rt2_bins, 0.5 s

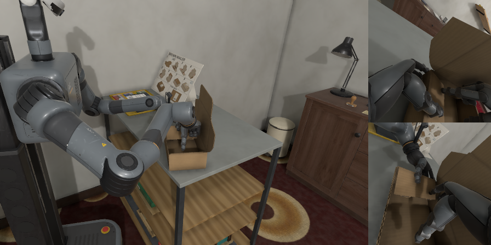R 560 -20 891, 3 5 -100, 58 81 6, 71, tips 17 -13 122, 29 106 123, 6 44 75, -13 40 67. L 584 81 880, 8 -95 -29, -91 -19 37, 61, tips 17 8 122, 28 -95 126, 6 -44 75, -13 -41 67. Base. Camera 307 -894 1447, 23 86 -46, 97 -23 5

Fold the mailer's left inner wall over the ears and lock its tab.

0 130 151 99 128 128 129 68 128 128 128 128 127 129 128 128 128 128 128 128 131 130 139 128 127 131 94 129 129 128 128 125 127 128 128 128 128 128 128 128 128 128
